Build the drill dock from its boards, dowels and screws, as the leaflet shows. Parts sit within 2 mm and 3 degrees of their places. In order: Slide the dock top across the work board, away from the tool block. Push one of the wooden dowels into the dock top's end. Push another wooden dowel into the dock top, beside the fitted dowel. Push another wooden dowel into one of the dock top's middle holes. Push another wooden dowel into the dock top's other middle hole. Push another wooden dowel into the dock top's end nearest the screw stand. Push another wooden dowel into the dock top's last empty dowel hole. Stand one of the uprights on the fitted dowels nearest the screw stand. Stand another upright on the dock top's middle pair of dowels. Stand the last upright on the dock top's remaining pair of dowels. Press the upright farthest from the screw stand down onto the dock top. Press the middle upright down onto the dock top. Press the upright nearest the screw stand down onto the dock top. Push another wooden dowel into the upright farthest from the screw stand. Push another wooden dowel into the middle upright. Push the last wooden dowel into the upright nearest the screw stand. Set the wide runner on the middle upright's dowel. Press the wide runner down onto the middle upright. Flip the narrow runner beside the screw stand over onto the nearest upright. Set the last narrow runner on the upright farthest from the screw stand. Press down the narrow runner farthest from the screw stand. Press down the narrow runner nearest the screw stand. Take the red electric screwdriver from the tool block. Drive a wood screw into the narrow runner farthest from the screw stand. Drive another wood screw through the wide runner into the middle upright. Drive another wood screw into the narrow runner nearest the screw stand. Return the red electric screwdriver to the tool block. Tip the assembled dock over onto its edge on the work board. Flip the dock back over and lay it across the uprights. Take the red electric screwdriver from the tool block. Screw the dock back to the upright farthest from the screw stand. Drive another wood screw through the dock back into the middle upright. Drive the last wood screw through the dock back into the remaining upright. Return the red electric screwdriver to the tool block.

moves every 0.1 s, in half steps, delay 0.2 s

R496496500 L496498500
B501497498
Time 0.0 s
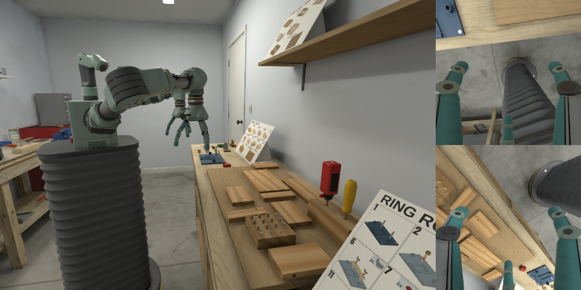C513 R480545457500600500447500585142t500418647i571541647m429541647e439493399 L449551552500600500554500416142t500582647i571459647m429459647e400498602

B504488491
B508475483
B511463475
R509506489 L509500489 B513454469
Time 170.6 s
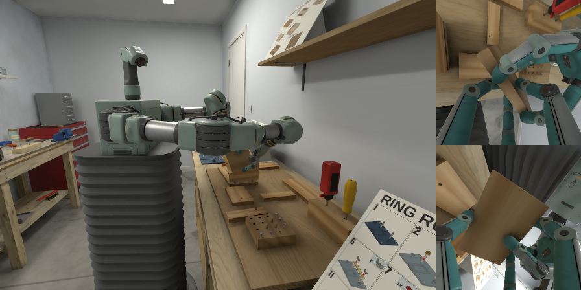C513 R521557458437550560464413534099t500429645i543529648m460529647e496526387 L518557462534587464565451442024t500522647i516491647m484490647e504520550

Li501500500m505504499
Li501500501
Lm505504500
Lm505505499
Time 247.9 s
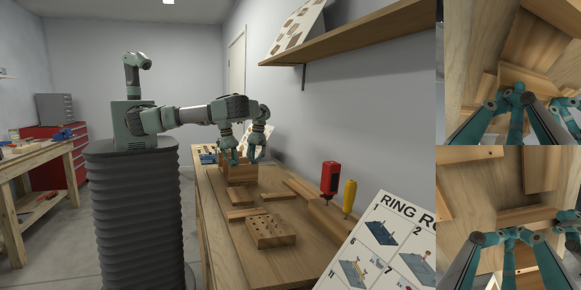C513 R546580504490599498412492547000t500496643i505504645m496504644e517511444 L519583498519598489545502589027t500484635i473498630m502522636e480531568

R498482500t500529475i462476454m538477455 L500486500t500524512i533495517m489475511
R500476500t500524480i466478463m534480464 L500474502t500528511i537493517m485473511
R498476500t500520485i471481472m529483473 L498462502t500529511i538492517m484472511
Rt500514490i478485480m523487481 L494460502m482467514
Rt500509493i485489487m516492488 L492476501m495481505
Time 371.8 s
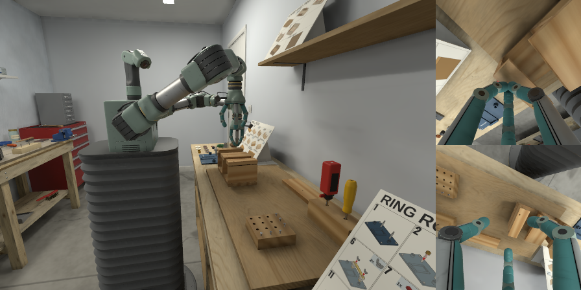C513 R519531483500600500497500600075t500455647i540523647m460522647e496477416 L530571566500600500494500400000t500507648i506495648m492495648e471505605

L502520506i494505496m504502497
L500528504i494505496
L500534502i494505496m505503497
L498538500
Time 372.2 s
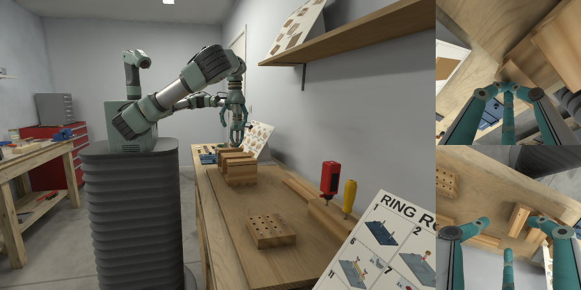C513 R519531483500600501497499600075t500455647i540523647m460522647e496477416 L530573567500600500494500400000t500506648i505495648m492496647e471506605

L498542502t500479487i475516480m524514482
Lt500466472i461525456m539522458
Lt500459461i456528438m544525441
Lt500461464i457528443m542524446
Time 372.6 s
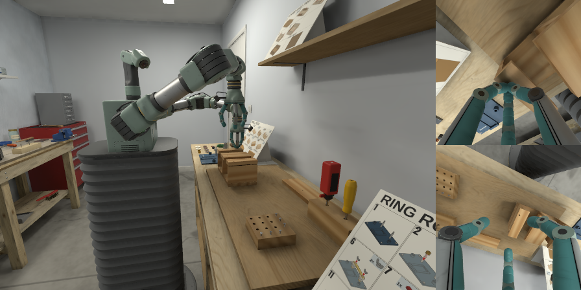C513 R519530483500600501497499600075t500455647i540523647m460522647e496477416 L531575567501600500494500400000t500504646i504495646m493496646e471508605

L494532504t500465469i460527450m540523453
Li460527449m541523452
R498498502 L494528504t500464467i459527447m541523450
R486502495 L496510502500500502500t500463467i459528446m542524449
R471506488 L498490498500500500500t500463466i459528445m542524448
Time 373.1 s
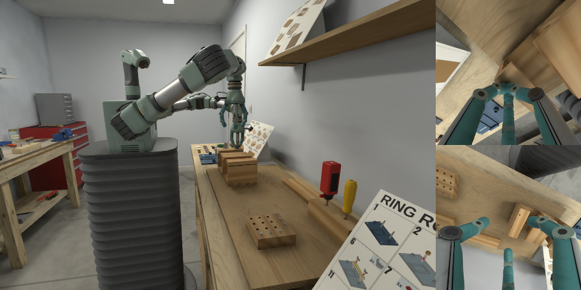C513 R519531483500600501497499600075t500455647i540523647m460522647e496478417 L531576567501600500494500400000t500503645i503495645m494497645e471508605

R446514474 L501472484t500462465i458528443m542524446
R421520462 L504456466t500462464i458528442m543524445
R401524451 L509456428t500462463i458528441m543524444
R395526448 L514468395
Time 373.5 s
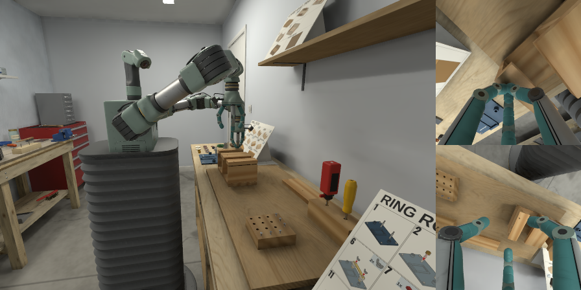C513 R515533481500600500497500600075t500455647i540523647m460522647e496478414 L532574566501600500494500400000t500503645i503494646m493497645e471508604

R411524453 L519484373
R436520465500500502500 L524492365
R463510481 L526496366
L526496368500500500500
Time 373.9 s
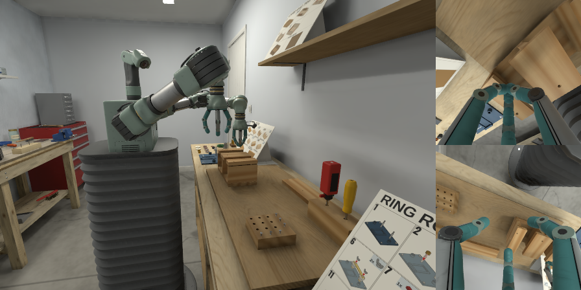C513 R499537474501600501497499600075t500455647i540523647m460522647e493481404 L534569550501600500494500400000t500503645i502494646m493497645e477504596

L524494367t500464466i459527445m542523448
L524494367500500500500t500468472i463525455m538521457
L524494365t500473478i467522464m533518466
R496498500 L522496369500500500500t500478483i472519473m528514475
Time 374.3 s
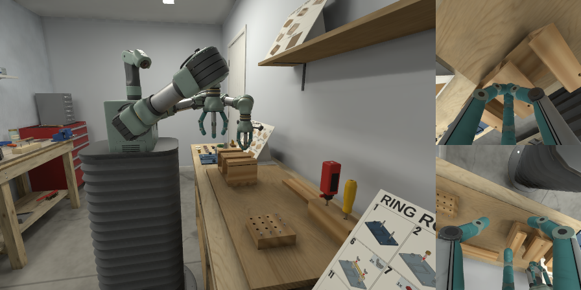C513 R496538472500600501497499600075t500455647i540523647m460522647e492482402 L538569529501600500494500400000t500503645i502494646m493497646e485504579

L519506383t500484488i478515482m522510483
L515516407t500490493i486510489m514507490
L508518442t500496497i493505495m506502496
Lt500500499i498501499m501499499
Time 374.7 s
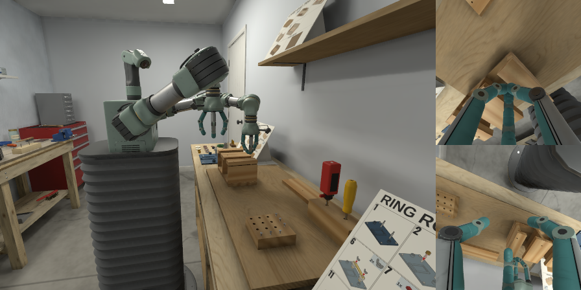C513 R496538472500600501497499600075t500455647i540523647m460522647e492482402 L542569508500600500494501400000t500504645i503495646m493497645e490505559

L498502494
Lm502500499
L496498502500500500500
Lt500503501i502499501m498498502
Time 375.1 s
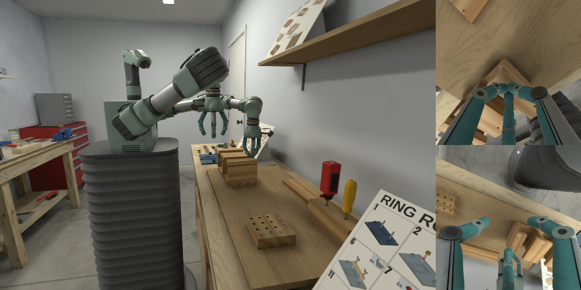C513 R496538472500600501496499600075t500455647i540523647m460522647e493482402 L543571503500600500494500400000t500507645i504494646m491496646e491507552

Lt500502501m499498502
Li501499501m500499501
Lt500499500i500501500m503501500
Lt500498500i499502500
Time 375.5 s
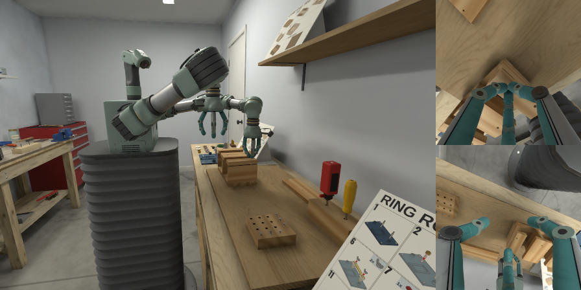C513 R496538472500600501496499600075t500455647i540523647m460522647e493482402 L543571503500600501494501400004t500509646i505493647m489494647e492507551

R495496508 Lt500498500m504502500
R495496510 L496498506t500500499i497503498m503502498
Lt500482488i475515479m525514480
Lt500468473i461523455m539522456
Lt500468472i461522452m539521454
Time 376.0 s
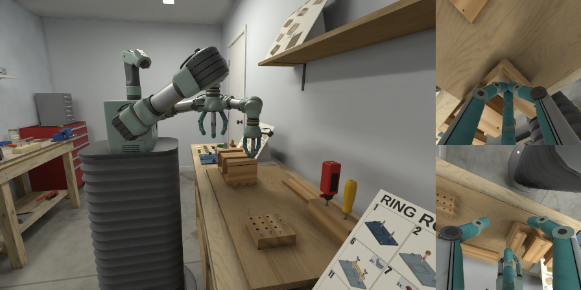C513 R496538472500600501496499600075t500455647i540523647m460522647e493481402 L543572503500600501494501400001t500508646i506494648m492495648e492507551

Lt500474479i467520464m533518465
Lt500481485i473518473m528515474
Lt500487490i480514481m521512482
L498504500t500492495i487510489m514508490
L498512498498500500500t500498499i495505496m506503496
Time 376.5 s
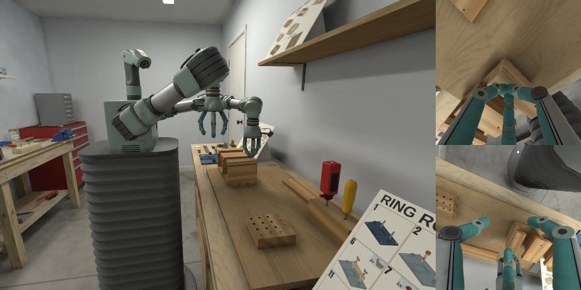C513 R496538473500600501496499600075t500455647i540523647m460522647e493481403 L543572503500600501494501400000t500505643i503495645m493498645e492507552

L498524496t500503501i501501500m499500500
L496530498
L496536500
L496538502m501500499
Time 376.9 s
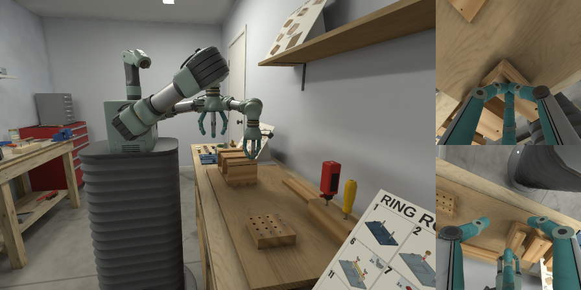C513 R496538473500600501496499600075t500455647i540523647m460522647e493481403 L543574503500600500494500400000t500509645i505496645m491497645e492509551

L496540502t500499500m502500500
L496534500i499501500
Lt500496499i496503499m505501499
Lt500494498i494504498m507501498
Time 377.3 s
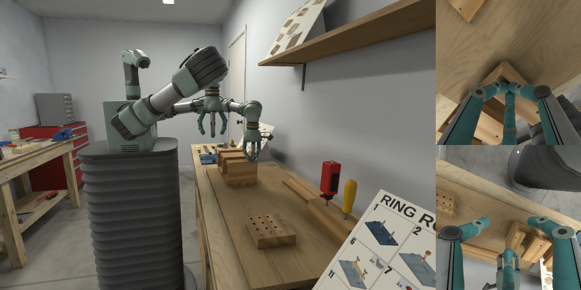C513 R495537473500600501496499600075t500455647i540523647m460522647e493481403 L543576503501600500494500400000t500510645i505497644m491499644e492511551

L496532500t500493498i493504498m508502498
Lt500492497i492505497m509503497
Lt500491496i491506496m510504496
L496526502t500490496i489507495m512504496
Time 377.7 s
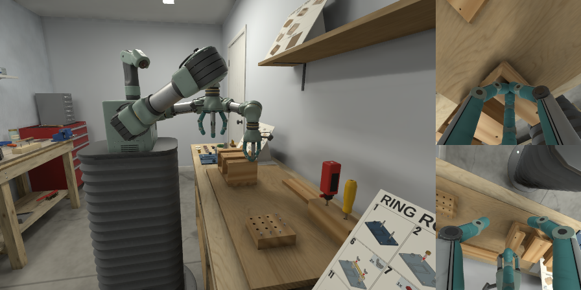C513 R496538473500600501497499600075t500455647i540523647m460522647e493482403 L543576503501600500494500400000t500509645i504496644m492498643e492511551

L496506502500500502500t500490495i488508494m513505495
L496480504500500500500t500489495m514506494
L498448504t500488494i486509492m515506493
L496420504t500487493i485510490m516507491
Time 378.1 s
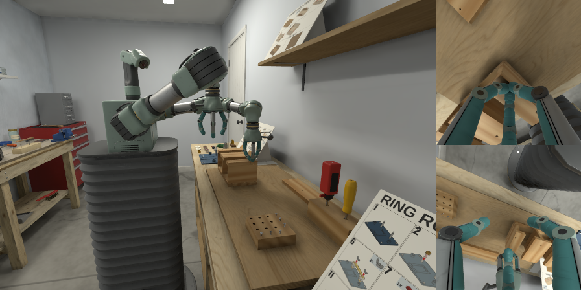C513 R496538473500600501497499600075t500455647i540523647m460522647e493482403 L543576503501600500494500400000t500508646i504497645m493499644e492511551

L494406502t500486493i484510489m517507490
L492418501t500486492i483511488m518508488
L492446501t500485492i482511488m519508488
Lt500484491i481512486m520509487
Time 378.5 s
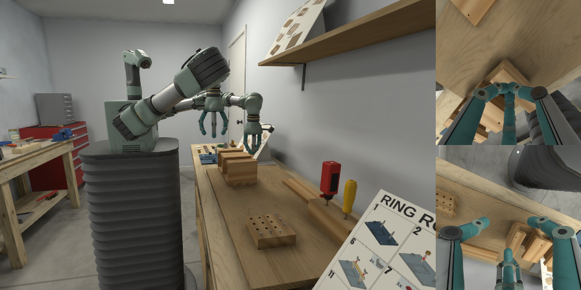C513 R496538473500600501497499600075t500455647i540523647m460522647e493481403 L544565503501600500494500400000t500507646i504497646m493499646e491504552

Lt500483490i480513485m521509486
Li480513484m522510485
Lt500489493i487509490m515506491
Lt500496497i496505496m506501497
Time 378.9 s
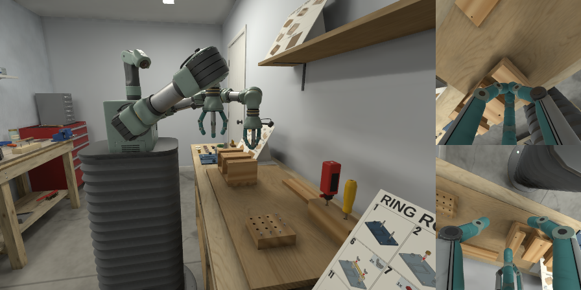C513 R496538473500600501497499600075t500455647i540523647m460522647e493481403 L543561503501600500494500400000t500507646i503497646m493499646e490500551

Lt500498498i499503498m503500498
hold
L496498502
L496498502
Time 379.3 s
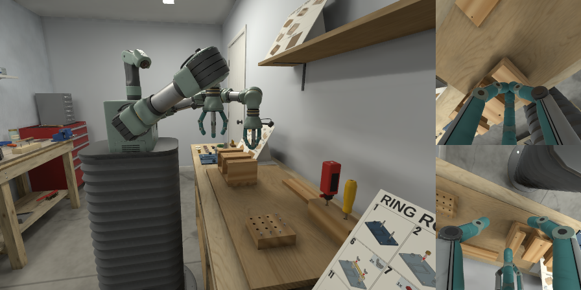C513 R496538473500600501496499600075t500455647i540523647m460522647e493481403 L543561503501600500494500400000t500509646i505497646m492498646e490500551

hold
hold
hold
Lt500497499 B500498504
B499493517
